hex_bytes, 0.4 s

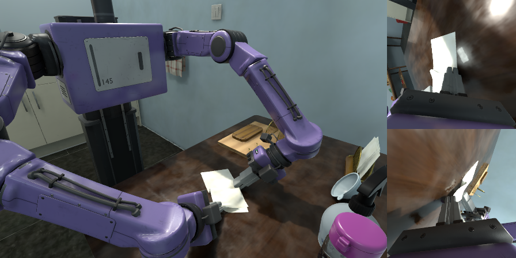R 49 394 346, 48 53 70, -21 -70 68, 1. L 127 400 438, -66 74 9, 74 67 -9, 2. Base. Camera 419, -1 45 89, 100 1 0

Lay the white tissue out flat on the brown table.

7CA7AF7CC800800800FFB7AC8187ED800800800FFD800800800
